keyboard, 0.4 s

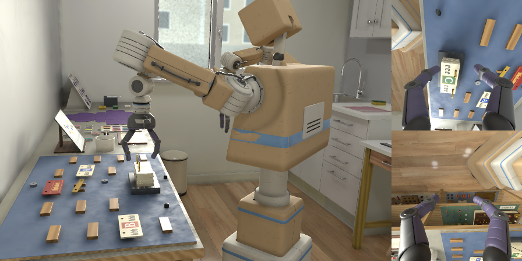R 145 367 1682, 0 100 0, 16 0 -99, 68, tips 0 -43 146, 0 42 147. L -170 367 1196, 0 100 0, -92 0 -40, 68, tips 0 43 146, 0 -42 147. Base. Camera 518, 1 22 97, 100 -3 0

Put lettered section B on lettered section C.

B -3 0 13.0
